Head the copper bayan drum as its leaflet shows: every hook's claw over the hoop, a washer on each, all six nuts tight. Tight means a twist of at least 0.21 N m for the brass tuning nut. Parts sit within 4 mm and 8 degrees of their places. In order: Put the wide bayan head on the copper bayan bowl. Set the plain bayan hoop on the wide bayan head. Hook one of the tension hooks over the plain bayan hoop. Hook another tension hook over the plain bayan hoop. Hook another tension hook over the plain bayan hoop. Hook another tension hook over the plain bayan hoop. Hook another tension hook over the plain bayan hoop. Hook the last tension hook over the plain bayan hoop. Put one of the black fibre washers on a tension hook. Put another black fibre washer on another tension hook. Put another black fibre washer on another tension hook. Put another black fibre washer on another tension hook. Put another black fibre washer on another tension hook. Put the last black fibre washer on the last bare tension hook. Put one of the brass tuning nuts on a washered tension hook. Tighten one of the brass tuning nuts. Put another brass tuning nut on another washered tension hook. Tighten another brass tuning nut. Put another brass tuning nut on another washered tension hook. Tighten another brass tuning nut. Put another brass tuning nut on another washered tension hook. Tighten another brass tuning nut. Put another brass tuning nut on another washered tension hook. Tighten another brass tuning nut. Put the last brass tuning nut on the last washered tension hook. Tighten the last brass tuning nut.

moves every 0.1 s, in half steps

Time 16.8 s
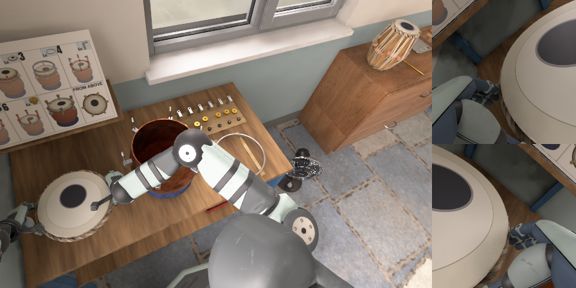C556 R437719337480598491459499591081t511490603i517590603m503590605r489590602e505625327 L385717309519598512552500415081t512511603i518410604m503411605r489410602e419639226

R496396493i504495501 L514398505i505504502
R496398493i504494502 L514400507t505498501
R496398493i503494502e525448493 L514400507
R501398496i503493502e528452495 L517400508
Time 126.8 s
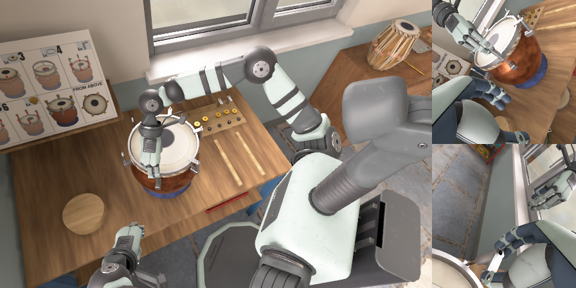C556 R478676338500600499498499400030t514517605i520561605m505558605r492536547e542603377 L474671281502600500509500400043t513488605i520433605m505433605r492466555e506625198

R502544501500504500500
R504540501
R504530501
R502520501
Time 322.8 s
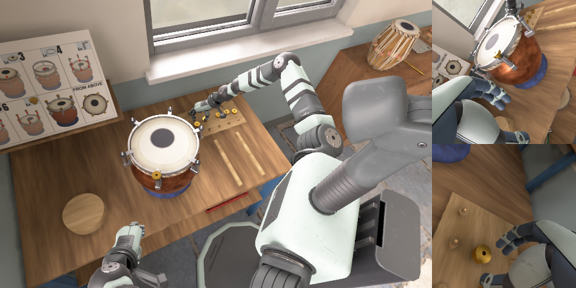C556 R513739439500600500400500506038t513514604i520565605m505565605r492534555e579637421 L474671281502600500509500400043t513488605i520433605m505433605r492466555e506625198

R488512487502506501500
R488520485500508500500
R491524488500506500500
R497522495
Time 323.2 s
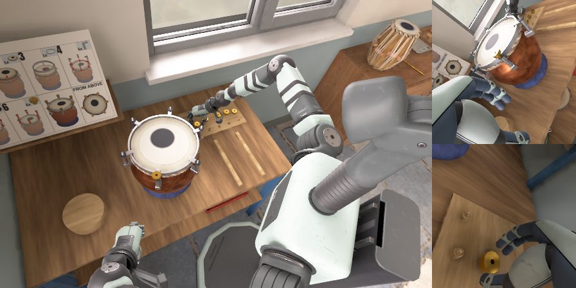C556 R510744436500600500400500510038t513514604i520565605m505565605r492534555e576640420 L474671281502600500509500400043t513488605i520433605m505433605r492466555e506625198

R501516498
hold
hold
Rt500502500i500499500m500499500
Rt500505500i500495500m500495500
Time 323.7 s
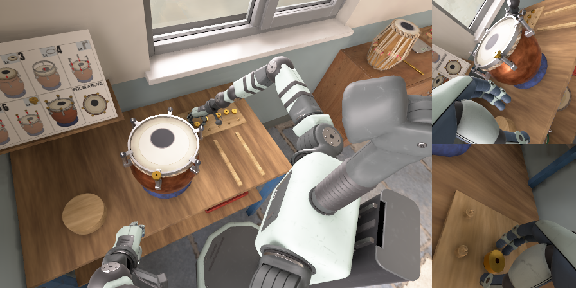C556 R510746436500600501401500510038t513515604i520565605m505565605r492534555e575641420 L474671281502600500509500400043t513488605i520433605m505433605r492466555e506625198

hold
Rt500504500i500495500m500495500
Rt500504500i500496500m500495500
Ri500496500m500496500
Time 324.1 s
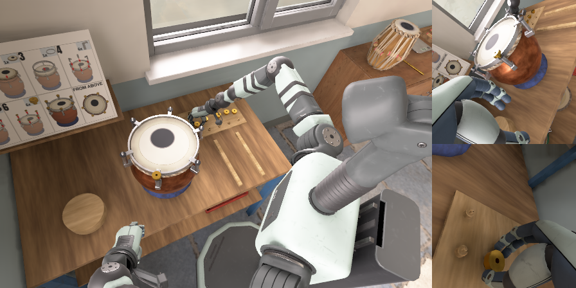C556 R510746436500600501401500510027t513519604i520559605m505559605r492534555e575641420 L474671281502600500509500400043t513488605i520433605m505433605r492466555e506625198

Rt500504500i500496500m500496500
Rt500504500i500496500m500495500
Rt500499500i500501500
R502500499t500506498i499498499m500498499
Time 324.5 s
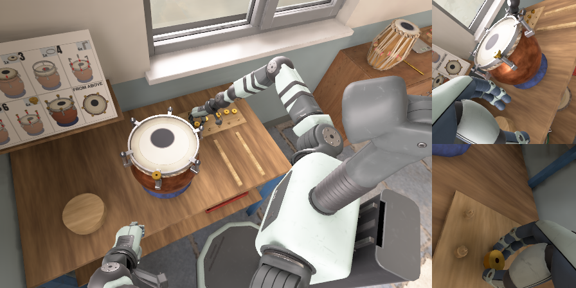C556 R510746436500600501401500510023t513520605i520557605m505555606r492534555e575641420 L474671281502600500509500400043t513488605i520433605m505433605r492466555e506625198

Rt501513497i499495499m500496498r500500498
Rt501514497m500497498
Rt501511497r500500497
Rt500511497i499493498m500495498
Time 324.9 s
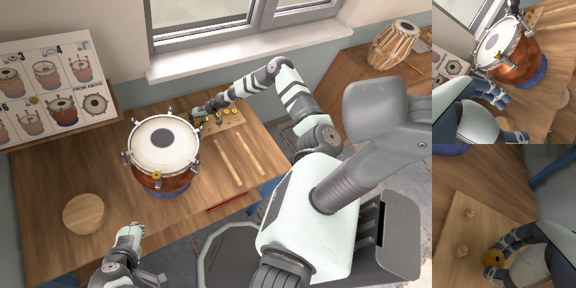C556 R510746436500600501401500510020t513523604i520557606m505555605r492534553e575641420 L474671281502600500509500400043t513488605i520433605m505433605r492466555e506625198

Ri499492498r500500498
Rr500500498
hold
R501496498i499493498r500500498
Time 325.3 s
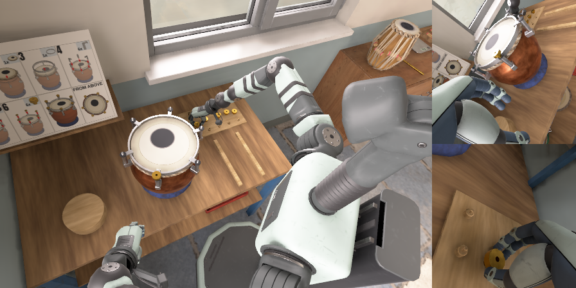C556 R510746436500600501401500510020t513523604i520556605m505555605r492534551e575641420 L474671281502600500509500400043t513488605i520433605m505433605r492466555e506625198

R501482498
R500466500t501511497r500500498
R499452498500502500500
R496442493
